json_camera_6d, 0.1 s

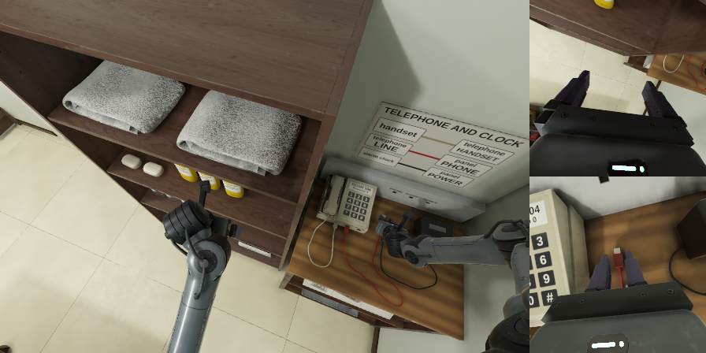R 482 176 1000, 26 -20 94, 92 34 -18, 28. L -123 141 684, 13 25 96, 97 15 -17, 94. Base. Camera 1773, 0 -48 -88
{"right": {"position": [0.482, 0.176, 1.000], "rotation": [0.282, -0.920, -0.273, 0.923, 0.338, -0.184], "gripper": 0.028}, "left": {"position": [-0.123, 0.141, 0.684], "rotation": [0.192, -0.955, 0.227, 0.973, 0.154, -0.175], "gripper": 0.094}, "base": [0.000, 0.000, 0.000]}

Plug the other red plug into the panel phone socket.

{"right": {"position": [0.482, 0.180, 1.009], "rotation": [0.282, -0.919, -0.273, 0.923, 0.338, -0.185], "gripper": 0.028}, "left": {"position": [-0.122, 0.141, 0.684], "rotation": [0.192, -0.955, 0.226, 0.972, 0.154, -0.175], "gripper": 0.094}, "base": [0.000, 0.000, 0.000]}
